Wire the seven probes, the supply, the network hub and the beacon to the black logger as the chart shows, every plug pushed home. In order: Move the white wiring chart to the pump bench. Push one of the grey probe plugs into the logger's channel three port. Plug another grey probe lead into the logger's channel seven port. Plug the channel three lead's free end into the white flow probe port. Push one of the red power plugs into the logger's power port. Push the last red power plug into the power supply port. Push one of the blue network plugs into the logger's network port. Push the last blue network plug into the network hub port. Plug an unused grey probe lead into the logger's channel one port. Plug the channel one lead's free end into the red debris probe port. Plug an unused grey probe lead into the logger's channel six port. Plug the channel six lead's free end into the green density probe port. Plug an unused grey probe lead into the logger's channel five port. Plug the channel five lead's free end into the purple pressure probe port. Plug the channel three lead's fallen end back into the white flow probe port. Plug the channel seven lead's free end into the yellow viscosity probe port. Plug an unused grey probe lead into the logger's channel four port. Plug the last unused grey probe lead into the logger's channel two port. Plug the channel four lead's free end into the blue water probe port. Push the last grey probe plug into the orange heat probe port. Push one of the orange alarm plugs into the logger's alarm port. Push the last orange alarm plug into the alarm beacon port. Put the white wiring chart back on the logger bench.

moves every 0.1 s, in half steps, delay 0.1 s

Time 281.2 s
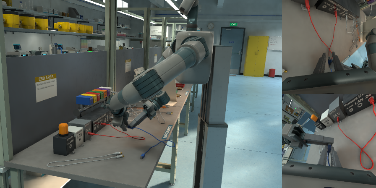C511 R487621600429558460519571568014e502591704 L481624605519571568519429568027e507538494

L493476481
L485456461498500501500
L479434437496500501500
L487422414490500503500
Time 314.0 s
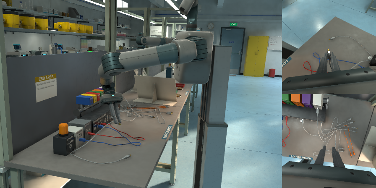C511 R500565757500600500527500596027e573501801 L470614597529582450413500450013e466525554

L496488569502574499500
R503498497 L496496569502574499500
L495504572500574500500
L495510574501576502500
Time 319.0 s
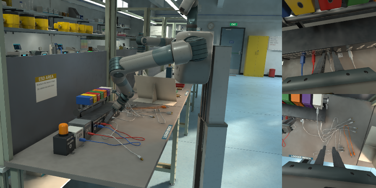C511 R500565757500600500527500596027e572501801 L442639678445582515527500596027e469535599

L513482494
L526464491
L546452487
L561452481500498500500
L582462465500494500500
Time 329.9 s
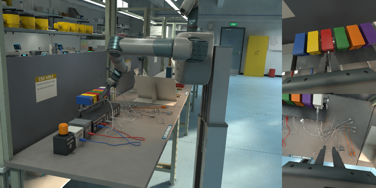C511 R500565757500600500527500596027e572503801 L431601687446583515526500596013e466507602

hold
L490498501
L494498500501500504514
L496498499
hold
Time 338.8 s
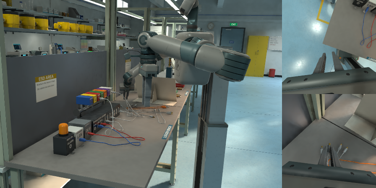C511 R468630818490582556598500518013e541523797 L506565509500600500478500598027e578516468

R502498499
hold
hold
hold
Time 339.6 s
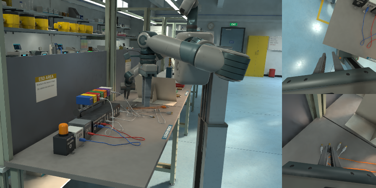C511 R470627814487584553597500523013e543521798 L506565509500600500478500598027e578516468

R569450396477462492500
R574454382476458490500
R575464374476456488500
R574474370477456485500
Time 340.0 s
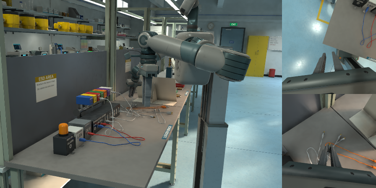C511 R482619796481591538589500545013e557512801 L506565509500600500478500598027e578516468

R571486367479456485500
R570496363479456485500
R571504358481454484500
R569510359484454486500
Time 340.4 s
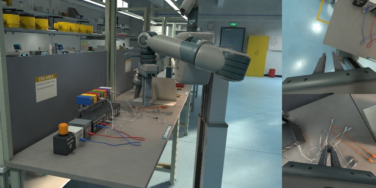C511 R495617772481596521573500568013e564508802 L506565509500600500478500598027e578516468

R556516362491456488500
R537524368496456495500
R502532377505458509500
R468540389513462525500e392588478
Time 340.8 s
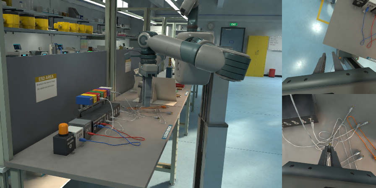C511 R503620747482598511551500586013e559512801 L506565509500600500478500598027e578516468

R431546401517466541500e382608462
R405548412518470549500
R404546435514478544500
R410542460509484533500
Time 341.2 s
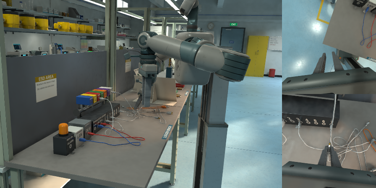C511 R490629730457589515532500595013e540530795 L506565509500600500478500598027e578516468

R414536490506492521500 L504498501
R418536510
R430530517501498504500e474504488
R444522515
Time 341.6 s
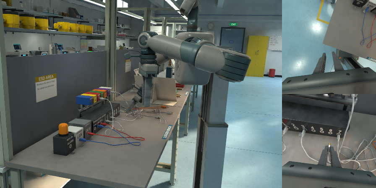C511 R475636728445582516528500596013e531541790 L506565509500600500478500598027e578516468

R468512511
hold
hold
hold
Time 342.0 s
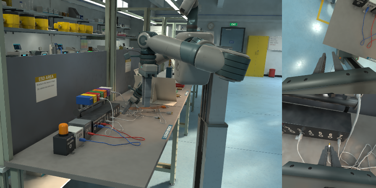C511 R469639729445582515527500596013e528540789 L506565509500600500478500598027e578516468

hold
hold
R486500504
R472500505
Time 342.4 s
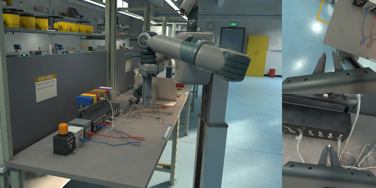C511 R469639729445582515527500596013e528540789 L506565509500600500478500598027e578516468

R465498508
R467498507
R473498507
R477498506
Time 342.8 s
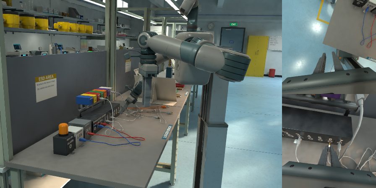C511 R463639730445582515527500596013e527540788 L506565509500600500478500598027e578516468

R481498507
R481498505
R479498506
R477498508
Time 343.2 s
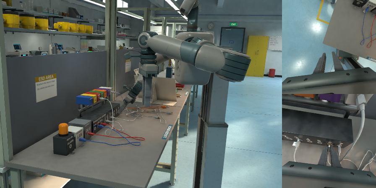C511 R460639731446583515527500596013e526540788 L506565509500600500478500598027e578516468

R479498508
hold
hold
hold
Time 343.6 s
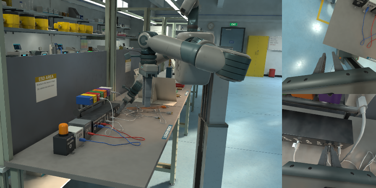C511 R459639732447583515527500596013e525539788 L506565509500600500478500598027e578516468

hold
R485498506
R483498507
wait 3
R488498503
R492498502502500506514
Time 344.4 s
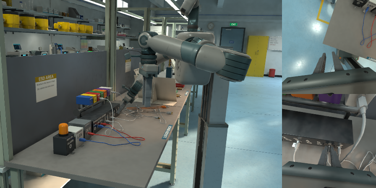C511 R459639732447583515527500596013e525539788 L506565508500600500478500598027e578516468

R494498502
hold
hold
hold
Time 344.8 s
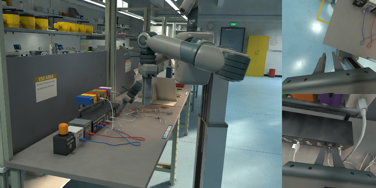C511 R457638732445582515527500596027e525540788 L506565509500600500478500598027e578516468

hold
hold
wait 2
R505500503
Re496494501
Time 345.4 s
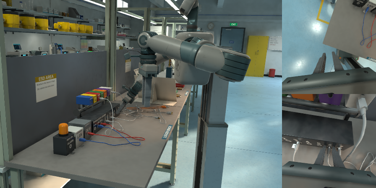C511 R457639732445582515527500596027e525540787 L506565509500600500478500598027e578516468

hold
hold
hold
R512482497
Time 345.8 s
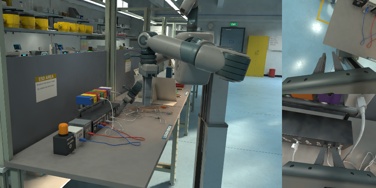C511 R458639732445582515527500596027e525539788 L506565509500600500478500598027e578516468

R526466495
R545452490
R560452486
R576460492500504500500
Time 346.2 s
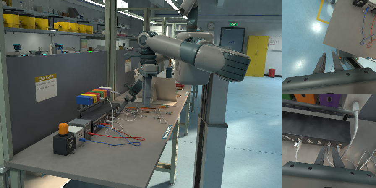C511 R462634731445582515527500596027e527537789 L506565509500600500478500598027e578516468

R581472509500508500500
R555482556500518500500e544470523
R518486603500528500500
R489486636500536500500
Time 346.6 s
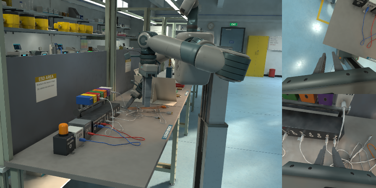C511 R474628733446582518531500595027e534535793 L506565509500600500478500598027e578516468

R478486649500538500500
R476486654500540500500
R476486654500540500500
R478486653500540500500
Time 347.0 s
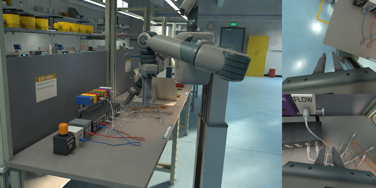C511 R471626758451582530552500585027e544525797 L506565509500600500478500598027e578516468

R478486653500538500500
R478488655500538500500
R480490655500538500500
R482496648502538499500
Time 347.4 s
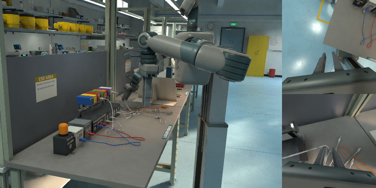C511 R466624785459582540570501571028e549519799 L506565508500600500478500598027e578516468

R489504636502534499500
R496522609504526499500
R496534553500514500500e474510495
R498524515e478506496
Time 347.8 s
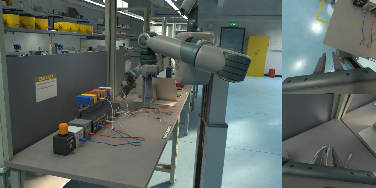C511 R464624808468582547583500556027e550518799 L506565509500600500478500598027e578516468

Re487502497
hold
hold
hold
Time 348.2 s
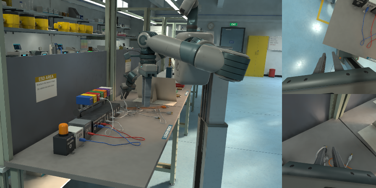C511 R463627810469582548585500553027e547519799 L506565509500600500478500598027e578516468

hold
hold
hold
R499498498
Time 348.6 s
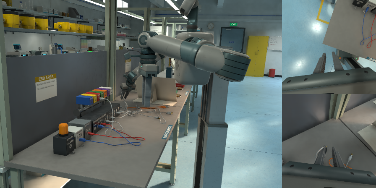C511 R463627810469582548584500553027e547519799 L506565509500600500478500598027e578516468

hold
hold
hold
R493486496
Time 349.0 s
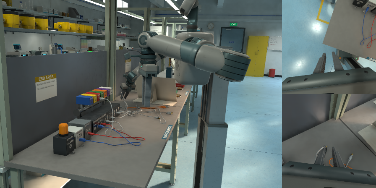C511 R463627810469582548584500554027e547519799 L506565509500600500478500598027e578516468

R481474493
R468468488
R459472486
R452484484
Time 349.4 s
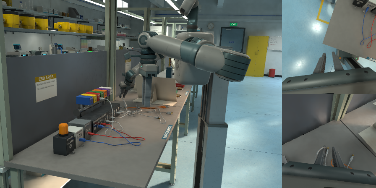C511 R459623808469582548584500554027e546519799 L506565509500600500478500598027e578516468

R448494485
R443498482
R444500484
R448506485
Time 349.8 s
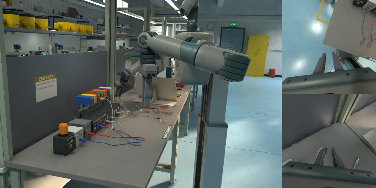C511 R449622805469582548584500554027e539522797 L506565509500600500478500598027e578516468

R454510490500500500500
R464516495498500499500
R473524501495500497500
R483532507495500497500
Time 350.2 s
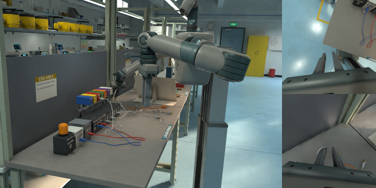C511 R441625804470583547585500553027e531525794 L506565509500600500478500598027e578516468

R488538509495500497500
R489540511493500498500
R489540511493500496500
R491540513493500496500
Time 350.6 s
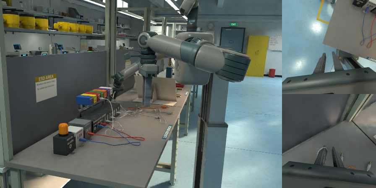C511 R438632806472585544585500553027e527529792 L506565509500600500478500598027e578516468

R491540511493500496500
R492538510495500497500
R492534508495500497500
R495522505
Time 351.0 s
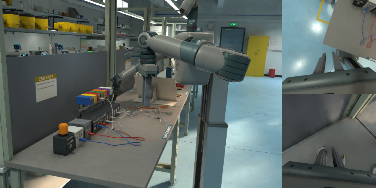C511 R436640807474588541585500553027e523532789 L506565509500600500478500598027e578516468

R499508504
hold
hold
hold
hold
